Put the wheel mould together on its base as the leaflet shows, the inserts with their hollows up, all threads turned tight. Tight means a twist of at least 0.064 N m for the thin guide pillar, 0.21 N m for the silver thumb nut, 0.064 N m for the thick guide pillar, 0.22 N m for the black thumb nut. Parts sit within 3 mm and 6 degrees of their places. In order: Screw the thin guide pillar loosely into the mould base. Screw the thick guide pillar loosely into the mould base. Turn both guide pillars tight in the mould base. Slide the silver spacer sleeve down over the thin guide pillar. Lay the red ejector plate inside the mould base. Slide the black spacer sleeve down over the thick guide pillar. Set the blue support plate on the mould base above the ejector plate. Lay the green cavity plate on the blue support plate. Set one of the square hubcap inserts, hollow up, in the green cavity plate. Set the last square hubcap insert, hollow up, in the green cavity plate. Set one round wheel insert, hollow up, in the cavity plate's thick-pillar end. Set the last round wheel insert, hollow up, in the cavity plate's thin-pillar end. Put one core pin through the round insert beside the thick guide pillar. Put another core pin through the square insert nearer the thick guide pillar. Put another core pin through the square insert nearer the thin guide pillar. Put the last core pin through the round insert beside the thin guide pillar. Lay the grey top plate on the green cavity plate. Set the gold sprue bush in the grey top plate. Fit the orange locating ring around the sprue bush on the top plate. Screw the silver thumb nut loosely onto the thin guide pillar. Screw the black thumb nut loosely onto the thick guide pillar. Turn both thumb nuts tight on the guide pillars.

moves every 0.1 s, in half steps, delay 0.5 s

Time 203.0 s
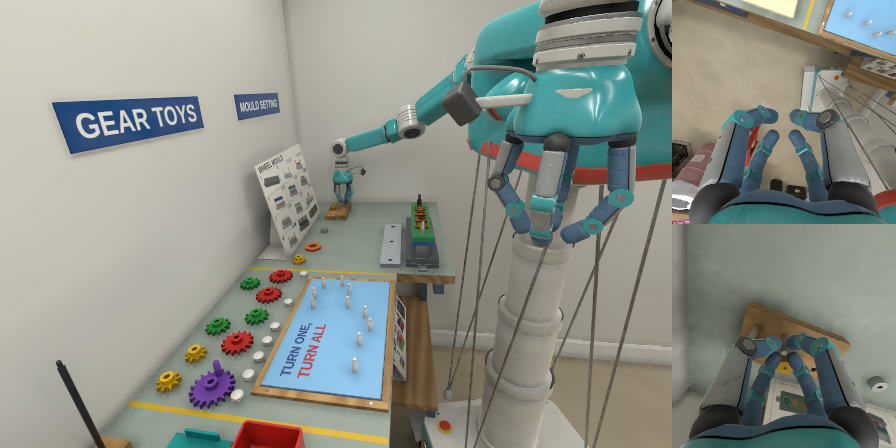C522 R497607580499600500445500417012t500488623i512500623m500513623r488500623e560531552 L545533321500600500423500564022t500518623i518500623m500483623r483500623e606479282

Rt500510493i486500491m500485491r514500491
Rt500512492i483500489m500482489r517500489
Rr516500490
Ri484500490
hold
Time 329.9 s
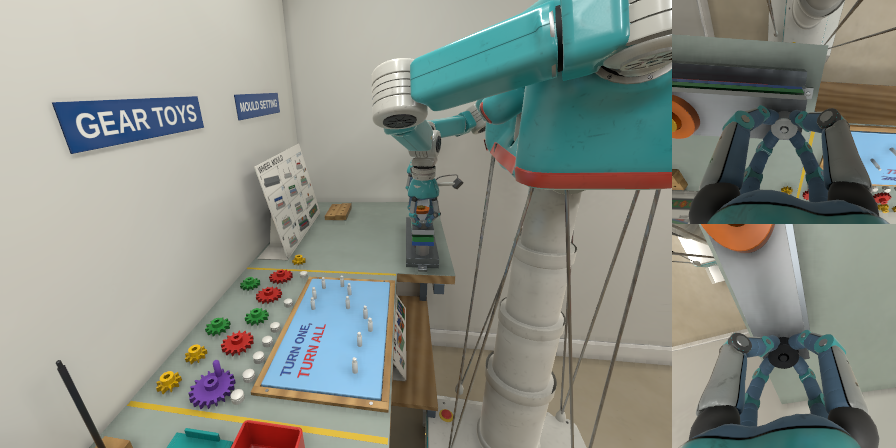C522 R562590526499600499466501594025t500484621i516500622m500523623r477500623e625533564 L554590465501600500552499414021t500517622i517500623m500484622r483500622e526505405

Rt499519489i472505480m496462472r539504472 L504496499500546500500i463501471r530501477
Rt499518489i472505480m496462472r539504472 L505496497501576502500i462501472r530501478
Rt499518489i472505480m495462472r539504471 L507496496499560502500i461501471m501529478r527502480
Rt499518489i472505480m495462472r539504471 Li460502470m501528479r525502482
Rt499518489i472505480m495462472r539504471 Li460502468m501531476r526502481
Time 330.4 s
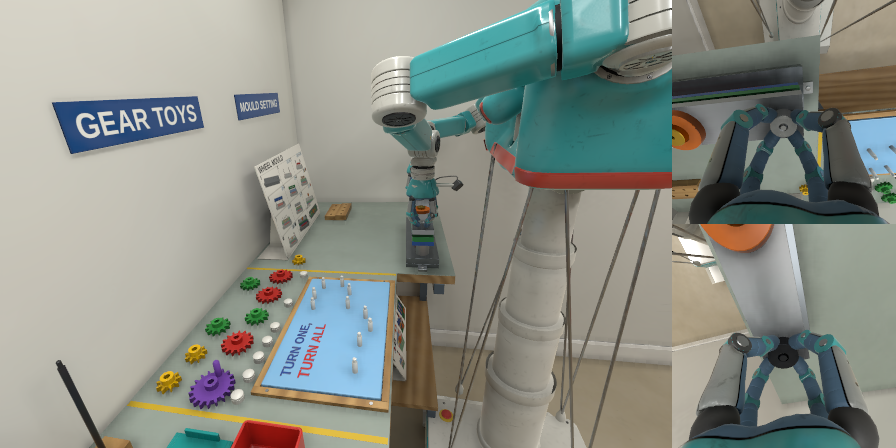C522 R562590526499600499466501594025t500484622i516500622m500522623r477500623e625533564 L553590465502600500547499412020t500519622i519500623m500486622r485500622e526505405

Rt499518490i473505481m495462472r539504471 Li460502468m502531476r527502480
Rt499514493i478504487m496469481r532504481 Lt500480488i468502478m502525483r522502486
R507498506502506499500t500505498i492502497m498488496r512502496 L505496497500504500500t500493497i488501495m501509496r508501496
Rt500499500i501500500m500501500r499500500 Lt500501500i501500500m500499500r499500500
Rt500499500i502500500m500502500r499500500 Lt500502500i502500500m500498500r499500500
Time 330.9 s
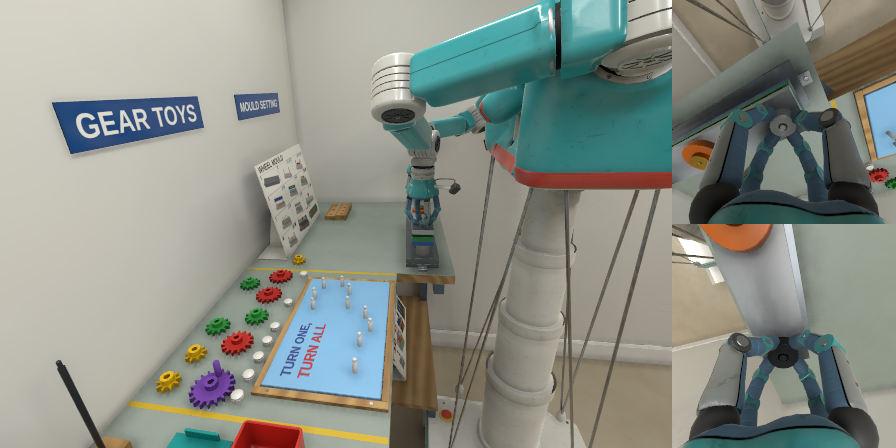C522 R562590526499600499466501594025t500484622i516500622m500522623r477500623e625533564 L553590465501600500510500401020t500518622i520500623m500485622r487500621e526504406

R507496504t500498499i502500499m500503499r498500499 L505496497498496499500t500503500i503500500m500498500r498500500
R505478504500500500500t500497499i502500499m500504500r496500500 L502492499498482499500t500504500i504500500m500497500r497500500
R504454501500494500500t500487500i514500500m500512500r489500500 L502488499500466500500t500512501i511500500m500485500r484500501
R498428501500476500500t500480500i521500500m500515500r486500500 L502480499502448501500t500514501i514500500m500481500r479500501
R493410504501458498500t500485501i516500501m500511500r490500500 L499470498500436500500m500485500r484500500
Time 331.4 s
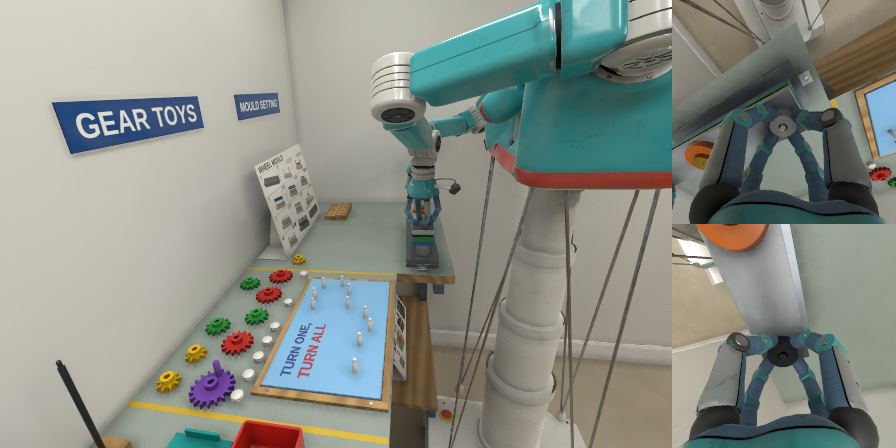C522 R563590526499600500468500595030t500481623i519500623m500524623r475500624e625533564 L553590465501600500508500400024t500520622i521500624m500482623r484500622e526504405

R488406507501446498500 L485452481500436500500r492500500
R488412507500444500500t500499500r498500500 L472438461499442502500t500502500
R491430504498454499500 L462428445499450502500e459458434
R495450503498468499500 L454426435500454500500e458456421
R498474501500484500500 L453430432500458500500
